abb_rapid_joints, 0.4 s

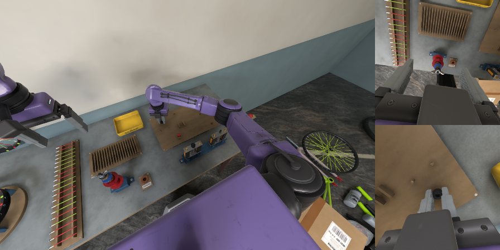R joints 71 21 104 70 -74 -109 -71, 589 -101 25, 0 0 -100, 47 88 0, 19. L joints 161 35 36 107 -11 -96 69, 443 201 312, 0 0 -100, 0 -100 0, 94. Torso joints 744. Base. Head -27 55. Camera 115 -33 621, 52 -26 -82, -45 -89 0
T_ROB_R: MoveAbsJ [70.6,21.2,104.0,69.7,-74.2,-109.0,-70.6], vmax, fine, tool0;
T_ROB_R: g_MoveTo 18.8;
T_ROB_L: MoveAbsJ [160.8,35.3,36.1,107.0,-11.1,-96.0,68.7], vmax, fine, tool0;
T_ROB_L: g_MoveTo 94.0;
Set_torso [743.8];
Set_base [0.0,0.0,0.0];
Set_head [-26.9,54.6];

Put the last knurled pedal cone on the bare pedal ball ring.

T_ROB_R: MoveAbsJ [70.9,38.2,107.2,94.5,-64.2,-118.7,-81.7], vmax, fine, tool0;
T_ROB_R: g_MoveTo 10.9;
Set_base [0.1,0.0,0.0];
